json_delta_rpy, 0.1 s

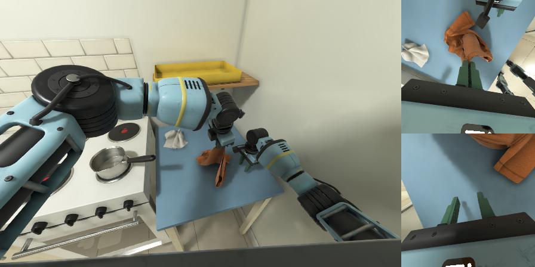R 529 -258 846, -4 10 -99, 94 35 -1, 39. L 489 -98 1058, 27 -5 -96, -91 -33 -24, 3. Base. Head -3 40. Camera 101 -4 1449, 76 -4 -64, -5 -100 0

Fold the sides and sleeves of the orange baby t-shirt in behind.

{"left": {"position": {"x": 0.1, "y": -3.8, "z": 11.3}, "rotation": {"roll": -0.3, "pitch": 0.0, "yaw": 0.2}, "grip": 0.00}}
